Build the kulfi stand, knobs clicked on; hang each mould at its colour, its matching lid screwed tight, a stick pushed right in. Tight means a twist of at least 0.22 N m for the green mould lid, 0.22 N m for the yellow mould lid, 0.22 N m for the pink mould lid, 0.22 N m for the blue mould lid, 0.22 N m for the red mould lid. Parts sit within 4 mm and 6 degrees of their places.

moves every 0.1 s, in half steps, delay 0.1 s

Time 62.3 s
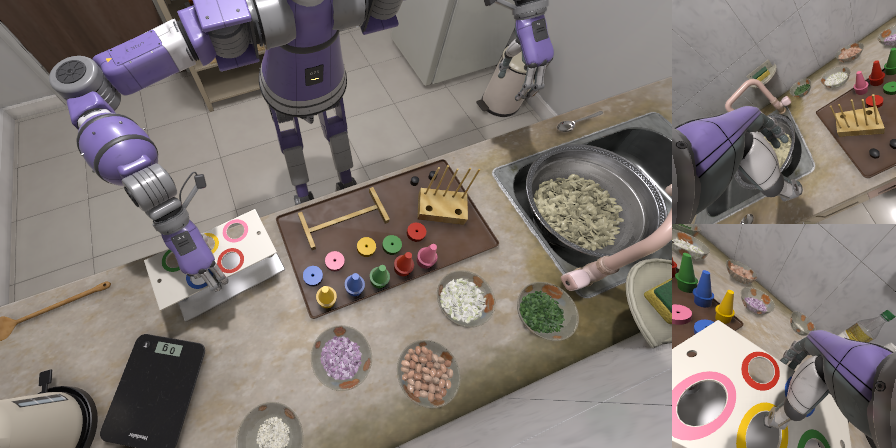C564 R430680314500600500548500412070t515502625i524587625m506587625r490543556e370627392 L602647414500600500460500592060t515491624i524415626m506415625r490460566e590608510

R500500500500498500500
hold
R500500500
hold
R500506500
R502512501
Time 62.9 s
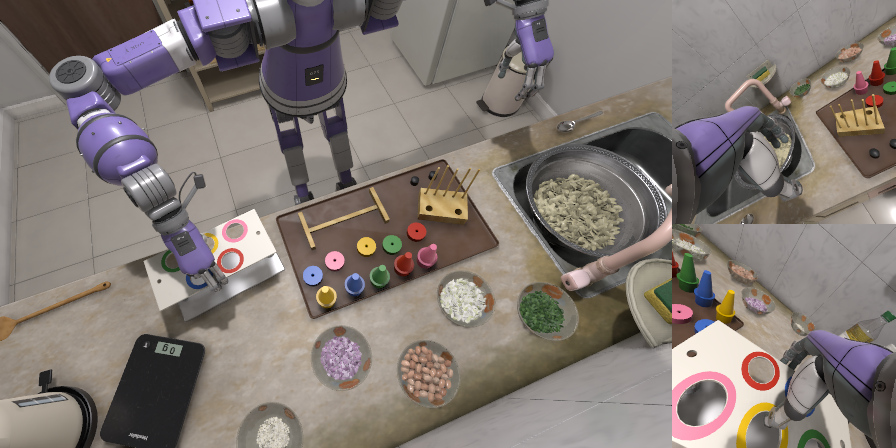C564 R430680314500600500549500413070t515502625i524587625m506587625r490543556e370627392 L602647413500600500460500592060t515491624i524415626m506415625r490460566e590608510

R503516499
R503514499498500499500
R500514500
R499512502
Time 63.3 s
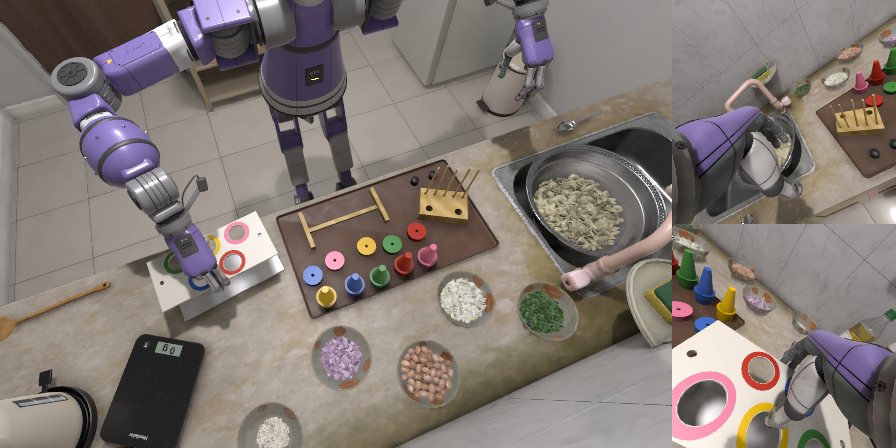C564 R430683313500600499549499413070t515502625i524587625m506587625r490543556e371627392 L602647413500600500460500592060t515491624i524415626m506415625r490460566e590608510

R500512500
R500512500
R500512500
R500510500
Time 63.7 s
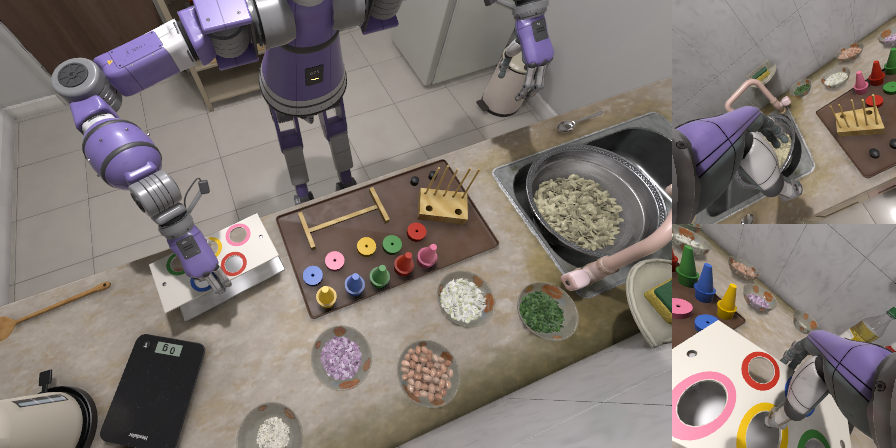C564 R430686313500600499549499413070t515502625i524587625m506587625r490543556e371628392 L602647414500600500460500592060t515491624i524415626m506415625r490460566e590608510

R500506500
hold
hold
Rt502516500m499491499
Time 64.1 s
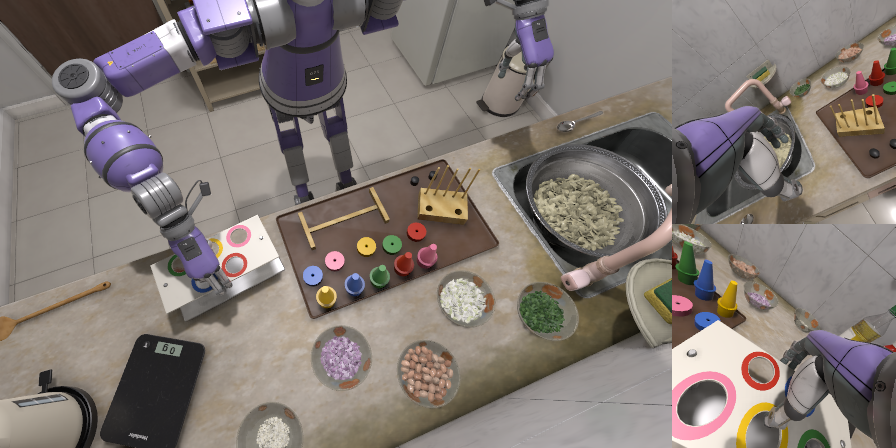C564 R430687313500600499549499413070t515502625i524587625m506587625r490543556e371628392 L602647414500600500460500592060t515491624i524415626m506415625r490460566e590608510

R500500500
R500506500
R500510500t501513500i499493500m500494499
R500510500501500498500t500504500i500498500m500498500
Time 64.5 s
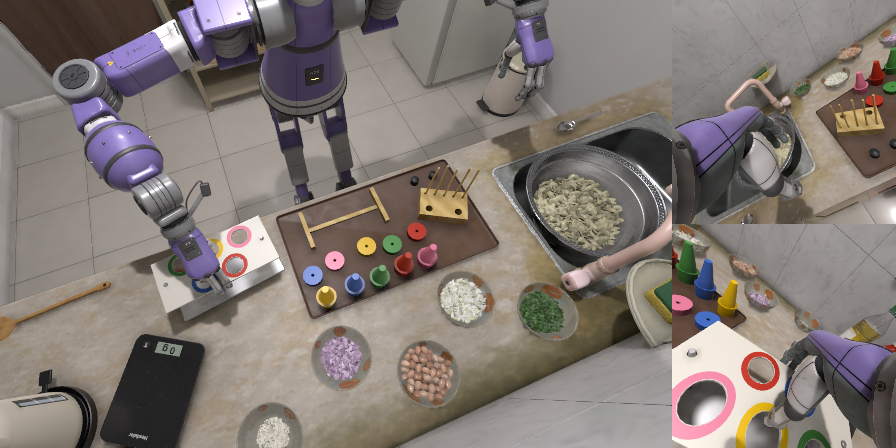C564 R430688313500600499549499413070t515502625i524587625m506587625r490543556e371628392 L602647414500600500460500592060t515491624i524415626m506415625r490460566e590608510

Rt500499500i500501500m500501500
R500502500t500499500i500502500
Rt500499500i500502500m500502500
Rt500498500i500502500m500503500
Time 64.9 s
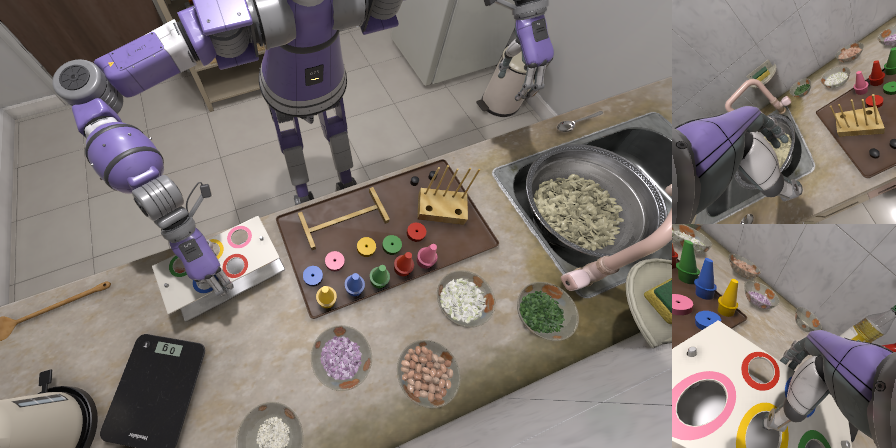C564 R430689313501600499549499413074t515499624i524589625m506588625r490543556e371628392 L602647414500600500460500592060t515491624i524415626m506415625r490460566e590608510

Rt500494500i500507500m500507500r500499502
Rt500494500i500509500m500509500r500499505
Rt500497500r500497506
R500496500t500501500m500504500r500498506
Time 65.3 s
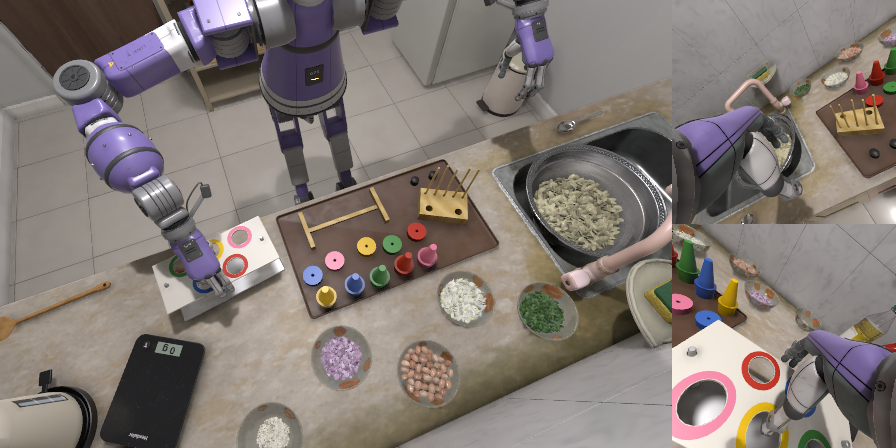C564 R430689313501600499549499413088t515493624i524597626m506597625r490542559e371628392 L602647414500600500460500592060t515491624i524415626m506415625r490460566e590608510

R500490500r500499505
R500476500
R500466500r500500502
R500468500
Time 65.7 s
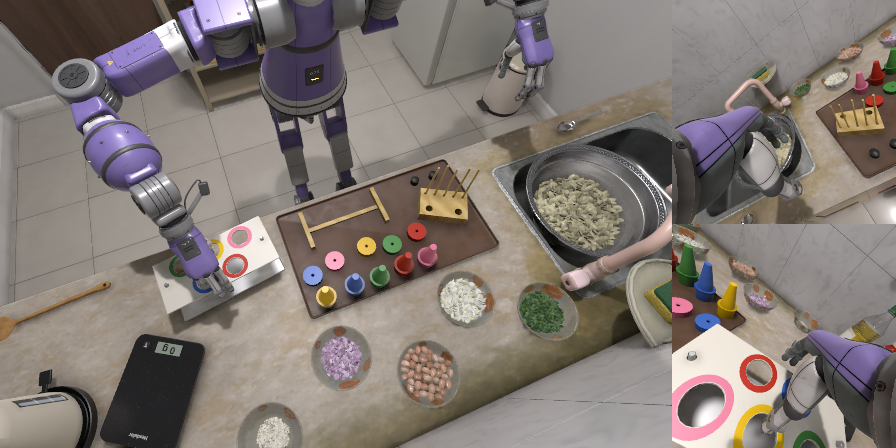C564 R430686313501600499549499413089t515495624i524599625m506599625r490540565e371628392 L602647413500600500460500592060t515491624i524415626m506415625r490460566e590608510

R500478500
R500490500
hold
hold
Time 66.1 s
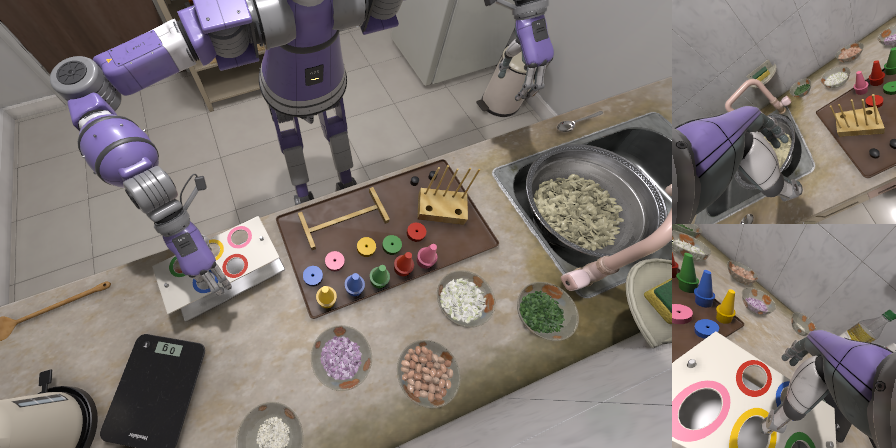C564 R430682313501600499549499413089t515495624i524599625m506599625r490540566e370627392 L602647414500600500460500592060t515491624i524415626m506415625r490460566e590608510

R510496506500498500500t500506500i500494500m500494500
R524490514500496500500t500511500i500489500m500489500
R543482525500492500500t500512500i500488500m500488500
R561476535500488500500t500511500i500489500m500488500e508494486
